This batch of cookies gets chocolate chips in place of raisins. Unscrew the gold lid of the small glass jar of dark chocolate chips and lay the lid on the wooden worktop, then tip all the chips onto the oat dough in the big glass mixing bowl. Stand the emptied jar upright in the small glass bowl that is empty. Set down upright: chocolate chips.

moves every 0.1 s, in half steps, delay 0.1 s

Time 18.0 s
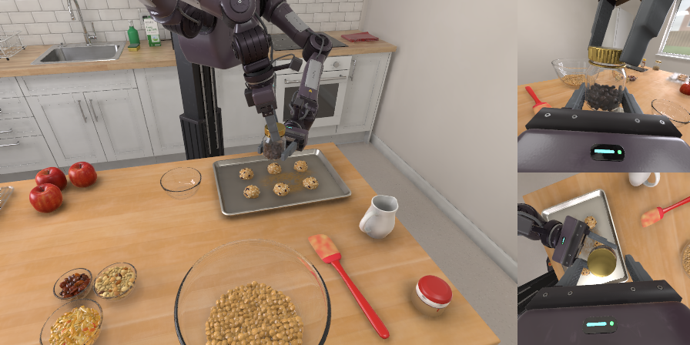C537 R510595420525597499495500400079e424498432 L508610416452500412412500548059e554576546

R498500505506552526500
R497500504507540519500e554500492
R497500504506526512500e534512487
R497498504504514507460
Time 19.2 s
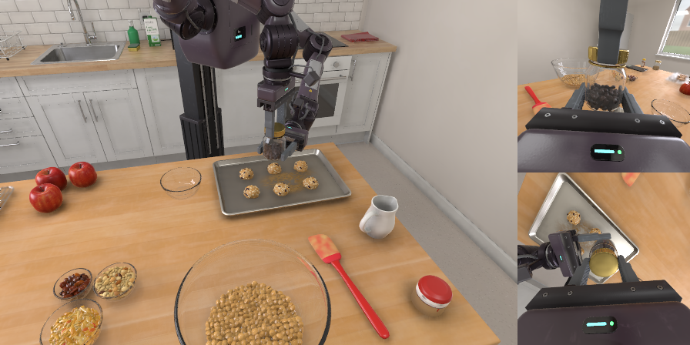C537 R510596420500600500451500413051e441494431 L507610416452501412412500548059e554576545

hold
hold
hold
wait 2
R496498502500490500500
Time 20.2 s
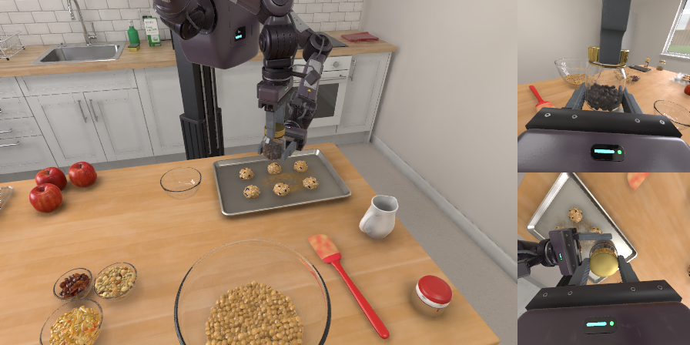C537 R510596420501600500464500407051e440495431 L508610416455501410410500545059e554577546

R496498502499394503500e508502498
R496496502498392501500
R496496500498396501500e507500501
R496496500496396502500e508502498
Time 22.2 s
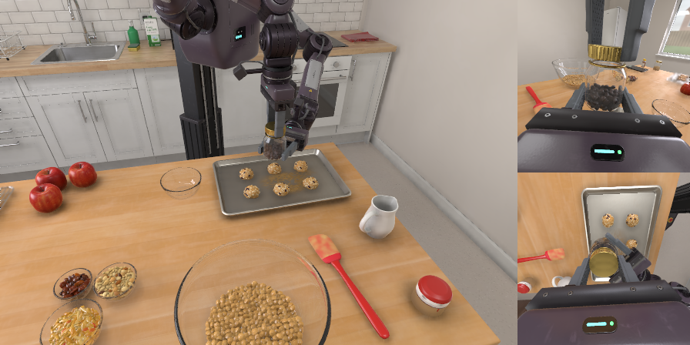C537 R510595420500600501463499593051e440495431 L508610416452500412412500548059e554576545

R500494500497400499500
R500490500497410499500
R498484501497422499500e506484512
R499476503500444500500
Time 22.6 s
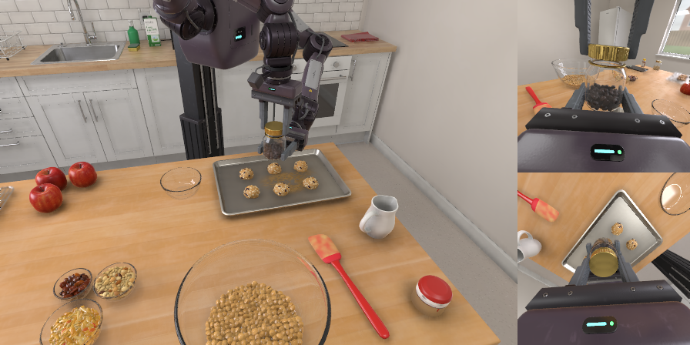C537 R510594420500600500409500542051e441493433 L508610416452500412412500548059e554576545

R497474504500466500500
R497478504500482500500
R497484504
R499492503
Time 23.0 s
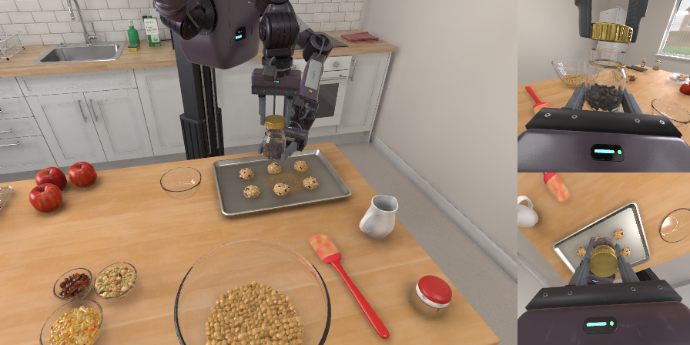C537 R510590420500600500401500513051e440490435 L508610416452500412412500548059e554576546

hold
hold
hold
R492496497500502500500
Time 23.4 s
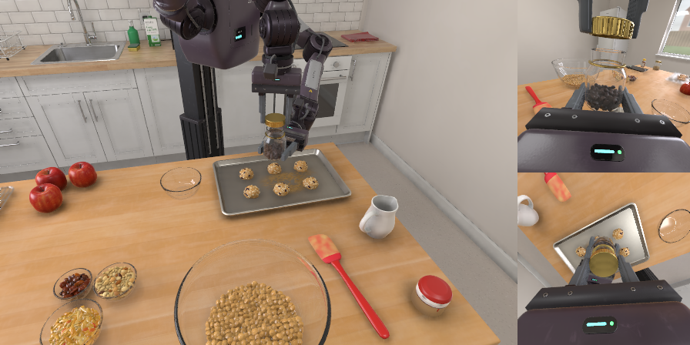C537 R510589420500600500401500513051e440490435 L508610416452500412412500548059e554576546

R483496489500506500500
R467496474500510500500
R453498461497514499500
R446512451498516501500
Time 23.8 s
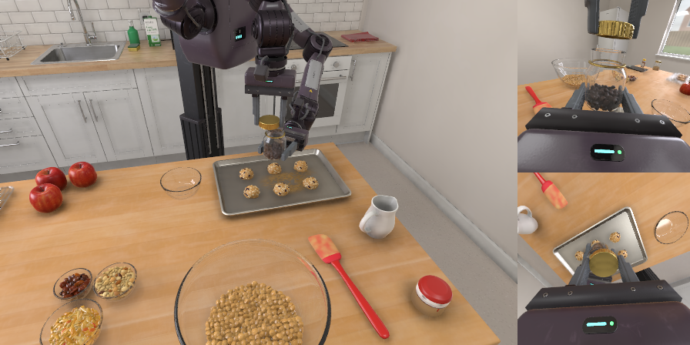C537 R505589415500600500402500518051e437490435 L508610416452500412412500548059e554576546

R443530450500518500500
R448552455500516500500
R455568460498514501500
R459578465498514501500e493544470
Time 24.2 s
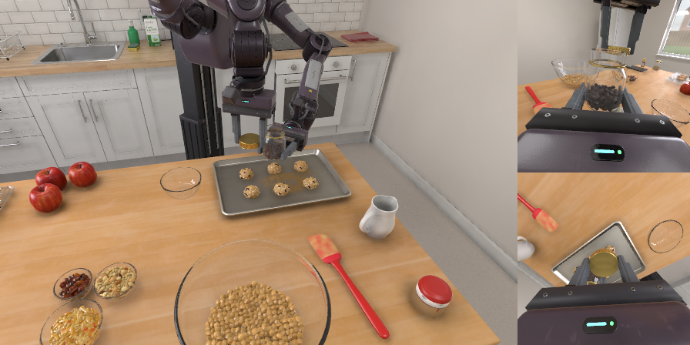C537 R493598404500600500405500530051e429495432 L507610416452500412412500548059e554576546

R460582466498514501500
R459584467498514501500
R460584466499514498500
R460584466499514498500
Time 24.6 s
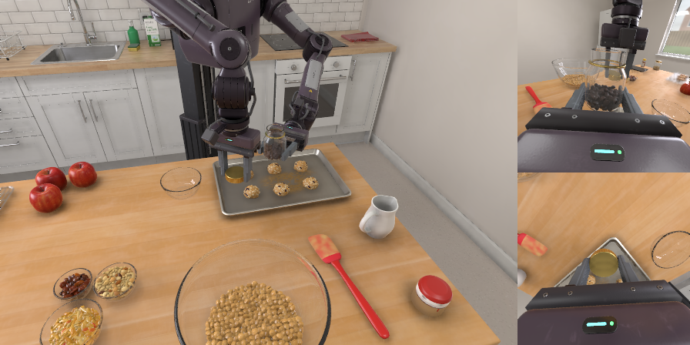C537 R484617395499600500409499541051e428505427 L508610416452500412412500548059e554576546

R461582468499514498500
R466580473497512499500
R472578476498510501500
R477570482500508500500
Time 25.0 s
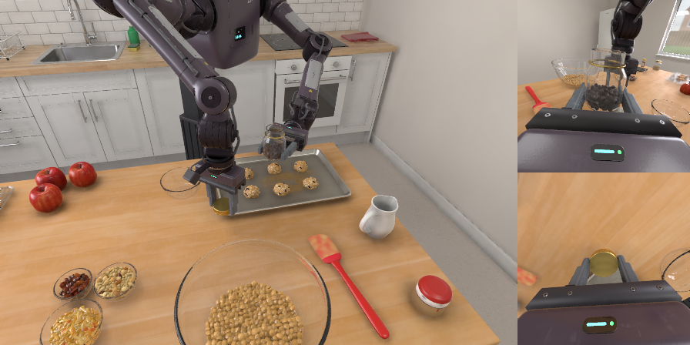C537 R476636388500600500413500550051e429515422 L508610416452500412412500548059e554576546

R486560489499508498500
R492542497
R496528500
R498514501e521506496
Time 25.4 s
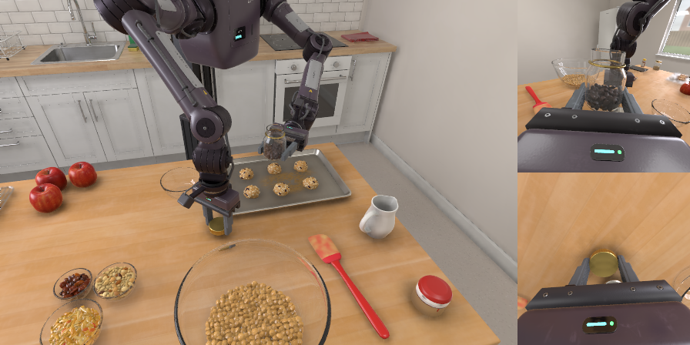C537 R474648385500600500415500553051e433522419 L508610416452500412412500548059e554576546

R498506505e521498498
R500500504
hold
hold
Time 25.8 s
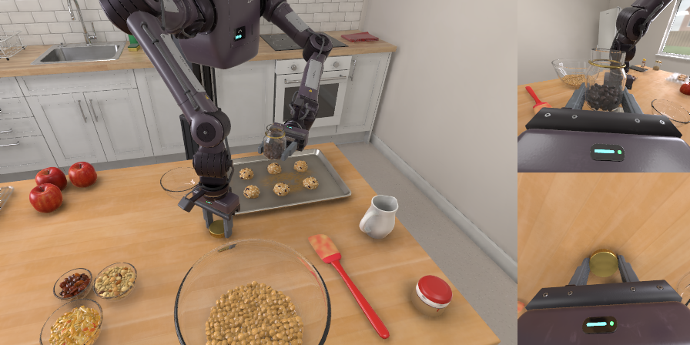C537 R474650385500600500415500553051e436522419 L508610416452500412412500548059e554576546

hold
R497498504500502500521
hold
hold
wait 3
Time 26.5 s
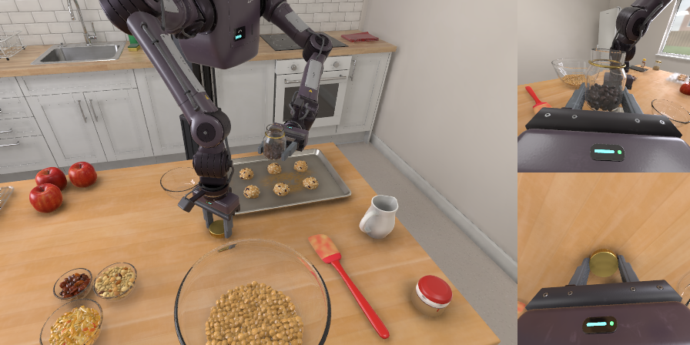C537 R474650385500600500416500554051e436522419 L508610416452500412412500548059e554576546

hold
hold
R499496503
hold
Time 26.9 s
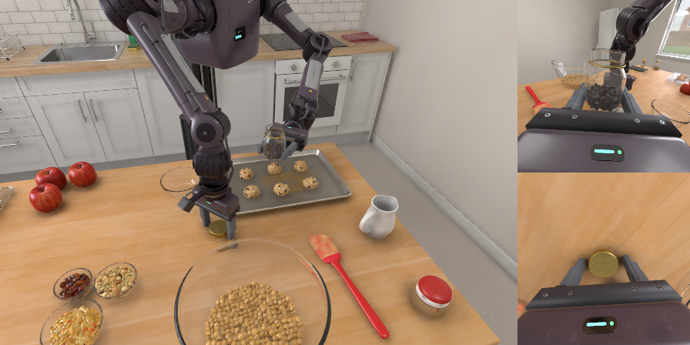C537 R474650385500600500416500554072e436522419 L508610416452500412412500548059e554576546

R499494503
R499488503
R500478504
R504460507503500496500
R506442512510500493516
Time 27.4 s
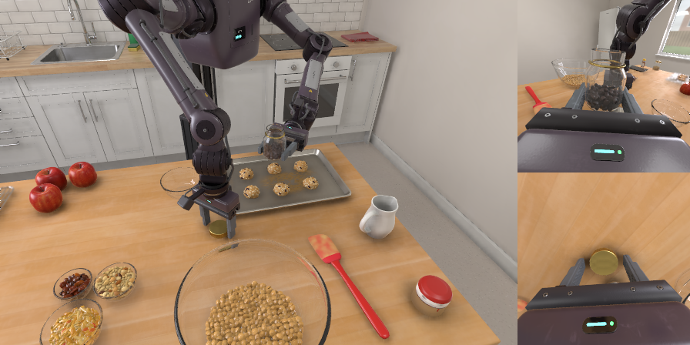C537 R474648385500600500416500554072e435521419 L508610416452500412412500548059e554576546

R518430522520502486500
R531424534528504477500
R542424543540506468500
R551424551549506464500
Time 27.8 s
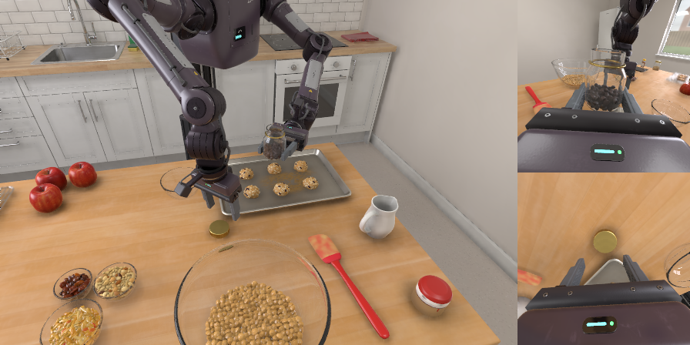C537 R478634389512598514417502555072e426517422 L508610416452500412412500548059e554576546

R554422553552506462500
R557418554553506459500
R555414555555506458500
R552414554554504461500
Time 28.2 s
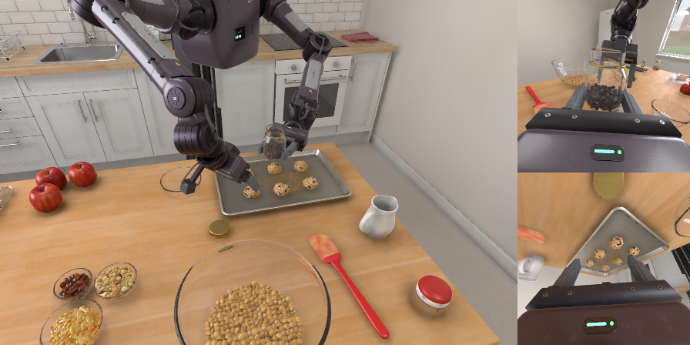C537 R490617400539579547420503560088e418521423 L508610416452500412412500548059e554576546

R545422549548504466500
R536434540540504473500
R523450528530502480500
R512470519519502488500
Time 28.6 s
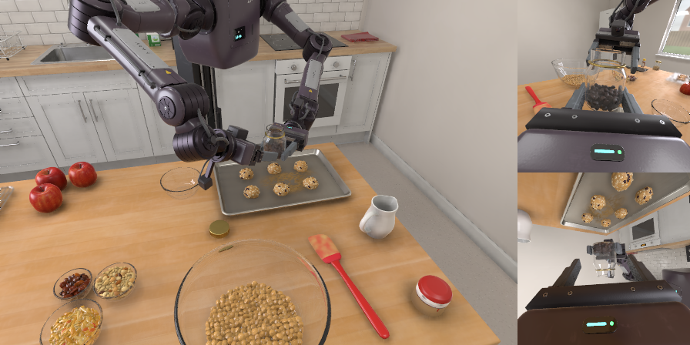C537 R501601409557545568423501564088e414530423 L508610416452500412412500548059e554576546

R504484512508502494500
hold
hold
hold
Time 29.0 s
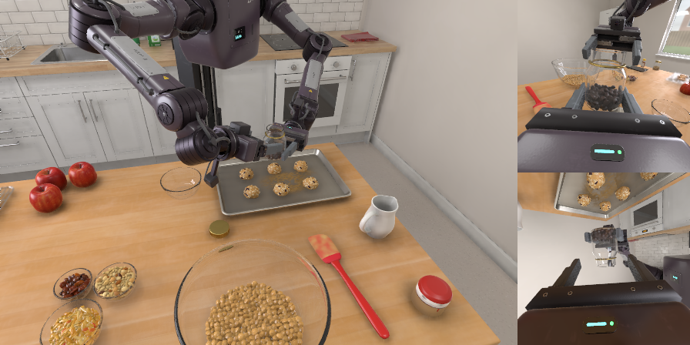C537 R503597411560536571424500564088e413533423 L508610416452500412412500548059e554576546

hold
hold
R496496506
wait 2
R499498512500500500496
R504500516
R510504524
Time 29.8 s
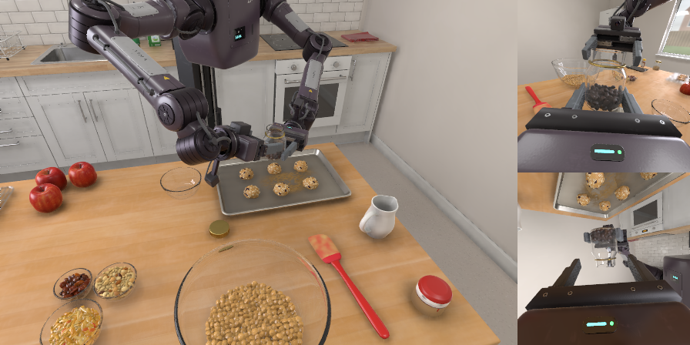C537 R504597412560536572423500564088e412534423 L508610416452500412412500548059e554576546

R516510532
R522512538499498498500
R522514538
R519510533
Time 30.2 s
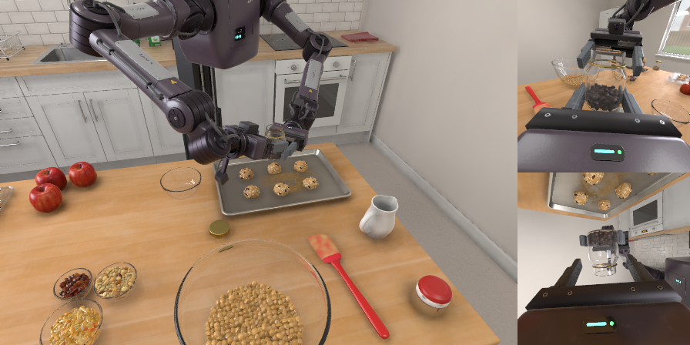C537 R508600418559535572423500563084e412535423 L508610416452500412412500548059e554576546

R515506526
R507504519
R502500513
hold
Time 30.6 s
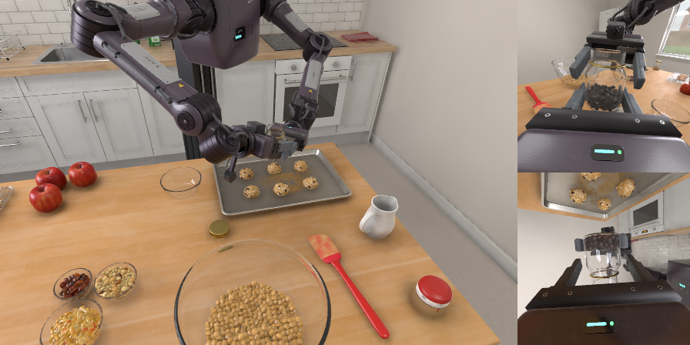C537 R512602423559535572423500563084e413535423 L508610416452500412412500548059e554576546

hold
R497498504498500501460
R497498504498500501460
R496496505500500500460
hold
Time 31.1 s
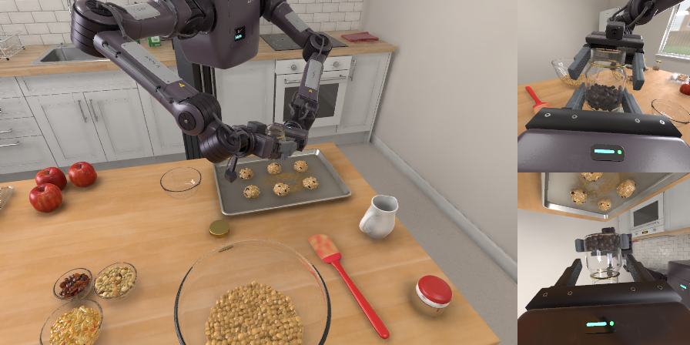C537 R512603423559536572423500564084e414535422 L508610416452500412412500548059e554576546

R496496505500500500460
R496496505500500500460
R497496504500500500490
R497496504500500500490
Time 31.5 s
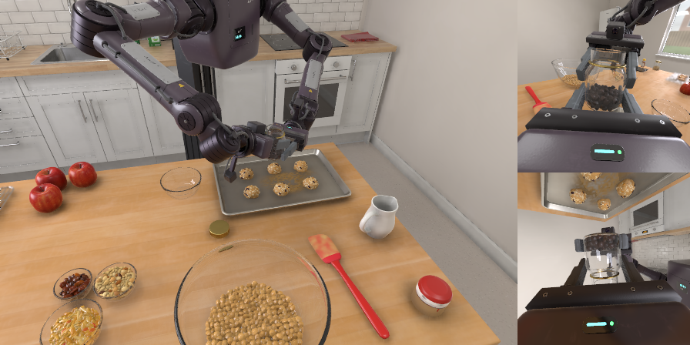C537 R512602423559536572423500563061e414535423 L508610416452500412412500548059e554576546

R497496504500500500490
hold
R496496505
hold
hold
